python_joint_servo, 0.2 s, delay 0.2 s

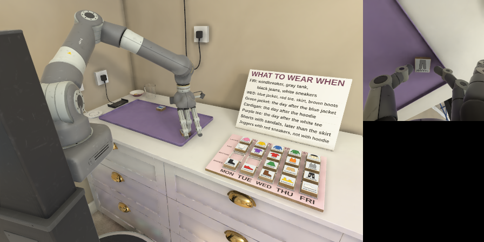R joints -22 61 -70 112 45 73 50, 493 -248 49, -2 -2 -100, -85 -53 3, 51, tips 0 -38 176, 30 125 157, 0 37 178, -30 125 157. Torso joints 732. Base. Camera -382 -500 533, 85 26 -45, 27 -96 -4
arm.servo_j([-0.391, 1.058, -1.214, 1.951, 0.791, 1.268, 0.881])
arm.gripper.move(0.051)
arm.move_thumb(0.000, -0.038, 0.176)
arm.move_index(0.030, 0.125, 0.157)
arm.move_middle(0.000, 0.037, 0.178)
arm.move_ring(-0.030, 0.125, 0.157)
torso.move(0.732)
base.move(0.000, 0.000, 0.000)

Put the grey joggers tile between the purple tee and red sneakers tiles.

arm.servo_j([-0.386, 1.071, -1.200, 1.948, 0.808, 1.258, 0.881])
arm.move_middle(0.000, 0.036, 0.178)
